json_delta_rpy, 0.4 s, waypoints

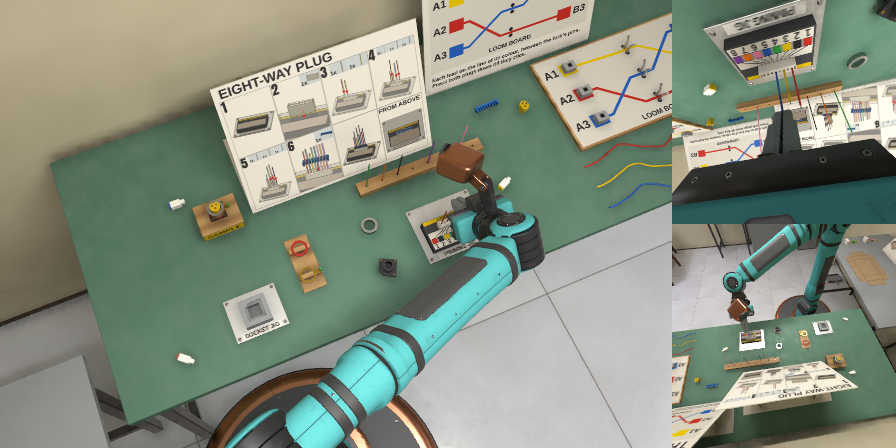R 483 -344 118, 66 18 -73, -26 97 0, 1. Camera -30 -27 1392, 37 -5 -93, -14 -99 0

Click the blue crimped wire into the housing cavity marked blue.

{"arm": {"position": {"x": 0.1, "y": 0.4, "z": 3.2}, "rotation": {"roll": 0.0, "pitch": 0.2, "yaw": 0.0}, "grip": 0.00}}
